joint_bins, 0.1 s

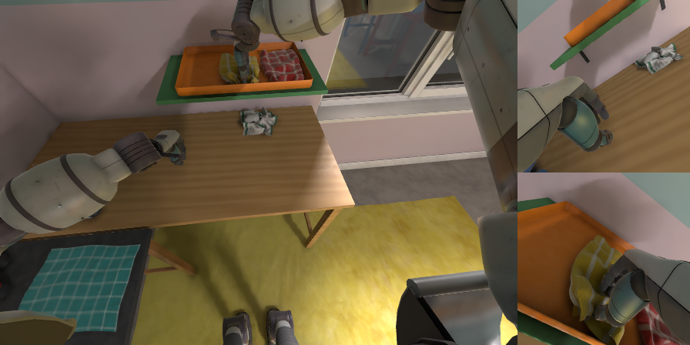R joints 115 20 -120 78 74 -50 70, 874 -22 346, 2 0 -100, 100 0 2, 30, tips 21 32 153, 30 82 154, 6 82 154. L joints 44 59 -54 122 20 -66 64, 622 245 179, 18 0 -98, -98 -1 -18, 24, tips 21 -36 153, 30 -80 155, 5 -80 155. Torso joints 559. Base. Head -6 54. Camera 113 -7 749, 58 -6 -81, -10 -100 0

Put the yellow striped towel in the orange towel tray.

128 128 128 128 128 128 128 86 128 127 128 128 130 128 128 129 128 128 128 128 128 128 128 128 51 128 128 128 128 128 128 128 128 128 128 128 128 128 128 128
